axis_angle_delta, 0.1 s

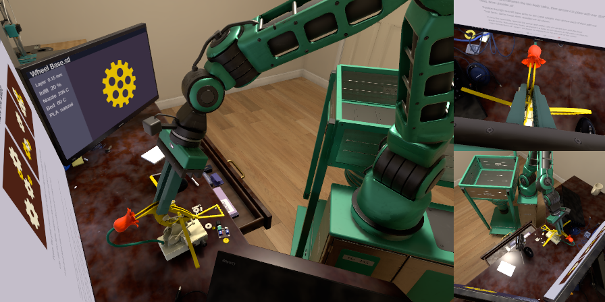R 534 -591 187, 35 -29 -89, -64 -77 0, 13. Camera 879 -319 651, -76 -25 -61, -31 95 -1

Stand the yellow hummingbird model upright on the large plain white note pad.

position: 0.5 -1.8 3.9; rotation: -0.01 0.02 1.00 3.0; gripper: 1.0
